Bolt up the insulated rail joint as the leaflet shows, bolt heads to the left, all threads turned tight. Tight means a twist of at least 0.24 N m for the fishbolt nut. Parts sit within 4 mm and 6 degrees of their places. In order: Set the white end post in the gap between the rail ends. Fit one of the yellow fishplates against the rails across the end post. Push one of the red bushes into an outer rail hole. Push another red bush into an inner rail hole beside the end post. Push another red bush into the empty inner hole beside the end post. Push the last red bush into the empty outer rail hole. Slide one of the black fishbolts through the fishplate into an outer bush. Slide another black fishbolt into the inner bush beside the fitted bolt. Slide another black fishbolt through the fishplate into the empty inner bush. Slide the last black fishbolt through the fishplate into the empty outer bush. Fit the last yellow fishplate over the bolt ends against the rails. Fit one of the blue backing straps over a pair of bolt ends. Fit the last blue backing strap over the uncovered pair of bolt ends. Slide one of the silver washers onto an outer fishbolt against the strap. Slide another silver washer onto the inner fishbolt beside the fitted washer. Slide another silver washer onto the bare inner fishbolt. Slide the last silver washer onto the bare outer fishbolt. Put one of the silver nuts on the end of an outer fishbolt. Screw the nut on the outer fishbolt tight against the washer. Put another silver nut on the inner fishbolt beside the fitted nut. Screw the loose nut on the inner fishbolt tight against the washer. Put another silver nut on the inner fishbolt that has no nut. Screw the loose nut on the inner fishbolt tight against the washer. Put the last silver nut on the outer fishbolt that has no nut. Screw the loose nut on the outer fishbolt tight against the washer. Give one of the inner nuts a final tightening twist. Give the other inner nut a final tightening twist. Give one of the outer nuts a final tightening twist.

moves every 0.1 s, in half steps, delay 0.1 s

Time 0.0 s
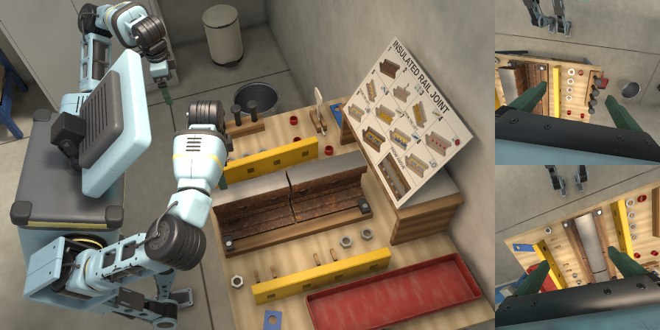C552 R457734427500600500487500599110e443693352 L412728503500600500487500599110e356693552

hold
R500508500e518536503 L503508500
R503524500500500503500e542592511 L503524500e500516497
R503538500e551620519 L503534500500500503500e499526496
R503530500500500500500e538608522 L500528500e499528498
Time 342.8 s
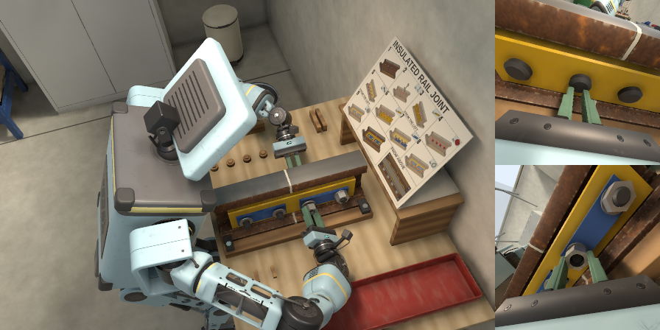C552 R516803434476500597564575515035e502753328 L508804466521542412403500477016e435769560

R497494505478502596500e499500498
R498494504478502596500e500500500
R500494506478500591507e499502498
R500494506486500557500
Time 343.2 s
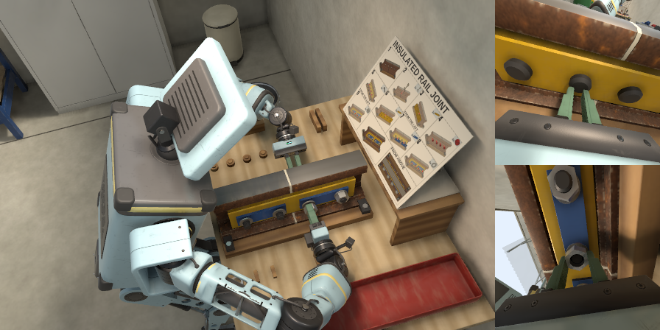C552 R516803434477500597499600499035e501753328 L508804466521542412403500477016e435769560

R498496504496502514514
R497498505510500460500
R500504500521500415500
R502506496527500397500
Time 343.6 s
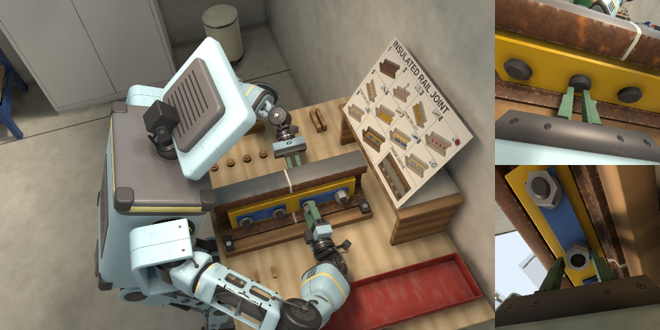C552 R515802435476501597487599496049e501755327 L508804465521542412403500477016e435769559

R502504496527500394500e485530486
R502502499527500391500
R503504500527502391500e486530491
R504506499526502393500
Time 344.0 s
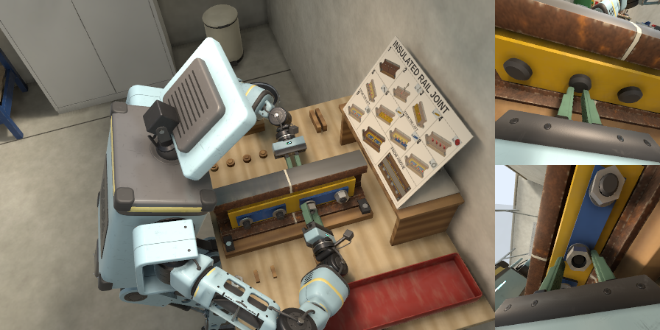C552 R516803435476500597562577515049e497762324 L508804465521542412403500477016e435769560

R503502500526500393500
R503502500526500393500e488526495
R504502499525500401480
R503500497517500437500
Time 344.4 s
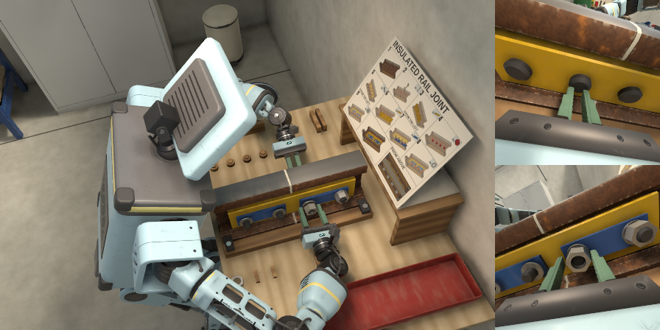C552 R516804435477501597597495523047e494770322 L508804465521542412403500477016e435769560

R499500498505500485500
R496500498490500540500
R496498498480500587500e514474504
R493496498474500607492
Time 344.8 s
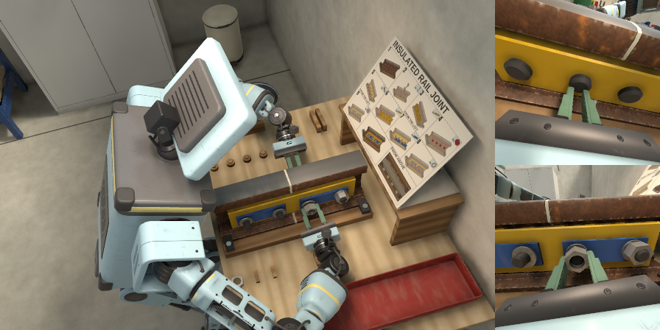C552 R517804435477501597597489523036e494770322 L508804466521542412403500477016e435769560

R496496498474500610500
R496494498474500610500e515468508
R496494498474500610500
R497492500474502610500e515466511
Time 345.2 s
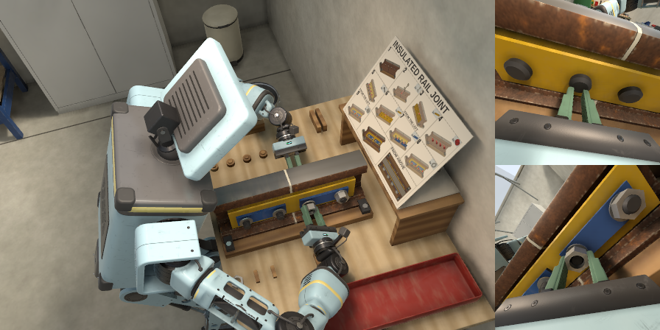C552 R516803435476501597573566517036e497763324 L508804466521542412403500477016e435770560

R499492498474502607500e516466515
R500492500474500607500e515466514
R502492499476500600500e514472517
R503494500486502563500e508480509
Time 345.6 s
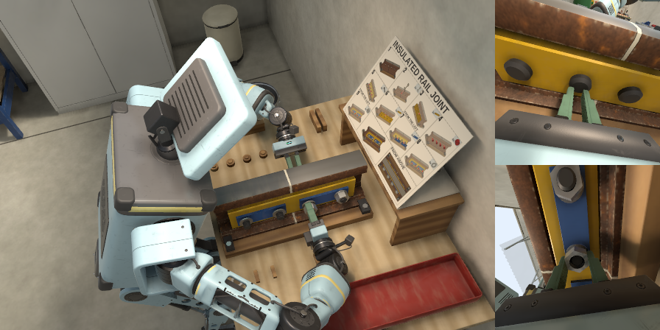C552 R516803435476501597501600500035e500756327 L508804466521542412403500477016e435769560

R502494499496502522500
hold
hold
R502496499500500500514
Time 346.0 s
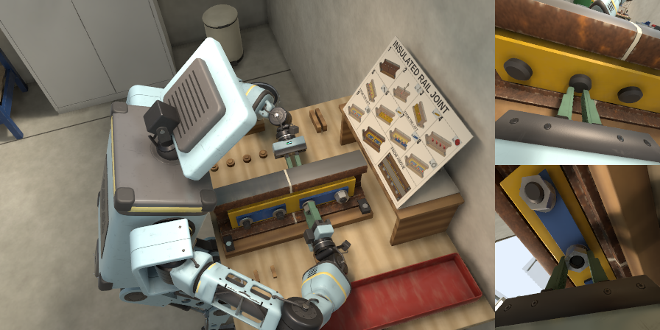C552 R516802435477501597473596493035e501754328 L508804465521542412403500477016e435769560

R502498499502500493500
R500500500511502455500
R497508497521502415500
R499506496525500395500e486532483
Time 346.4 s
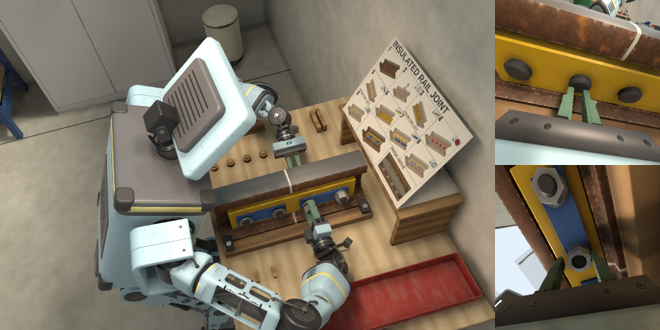C552 R516802436477500597496600499049e501755327 L508804465521542412403500477016e435769559

R500506497526500393500
R502504499526500393500e485530489
R500504497527500391500
R502504499527500391500e485530492
